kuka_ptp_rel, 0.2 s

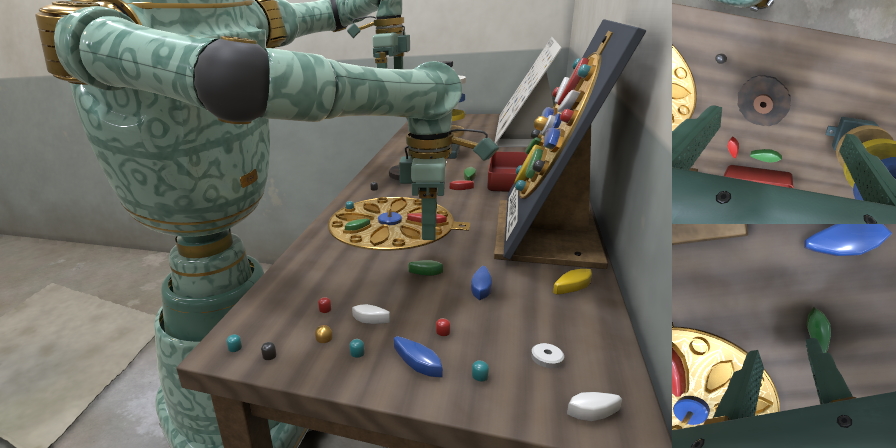R joints 91 17 -97 76 -125 95 21, 547 -74 64, 0 0 -100, 19 -98 0, 41. L joints 113 85 -93 132 137 -118 88, 353 359 221, 1 0 -100, 0 100 0, 110. Torso joints 283. Base. Camera 709 -757 388, -40 82 -41, 91 40 -8

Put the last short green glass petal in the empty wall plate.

R: PTP_REL {A1 -0.45, A2 3.18, A3 -0.48, A4 0.32, A5 0.47, A6 -1.51, A7 -3.63}
L: PTP_REL {A1 0.02, A2 -0.05, A3 0.00, A4 0.02, A5 0.03, A6 -0.02, A7 0.09}
